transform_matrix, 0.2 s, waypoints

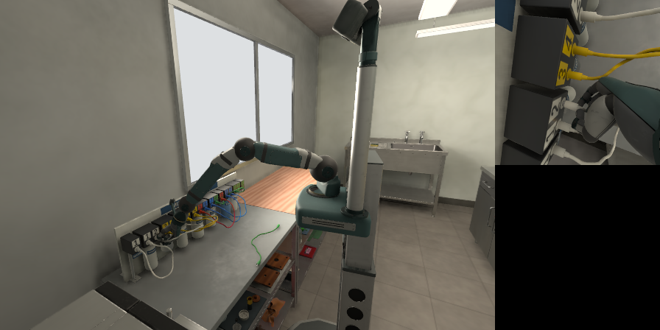R 750 278 174, 69 60 -41, -10 -48 -87, 0, tips 14 43 102, 18 59 107, 6 45 63. Base. Camera -7 1002 768, 37 -90 -25, -93 -37 -4
matrix: 0.722 -0.098 0.685 0.750 -0.637 -0.482 0.602 0.278 0.272 -0.871 -0.410 0.174; gripper: 0.000; thumb: 0.014 0.043 0.102; index: 0.018 0.059 0.107; middle: 0.006 0.045 0.063
base: 0.000 0.000 0.000

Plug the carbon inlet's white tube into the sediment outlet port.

matrix: 0.724 -0.066 0.686 0.767 -0.625 -0.483 0.613 0.286 0.291 -0.873 -0.391 0.184; thumb: 0.020 0.058 0.093; index: 0.023 0.038 0.094
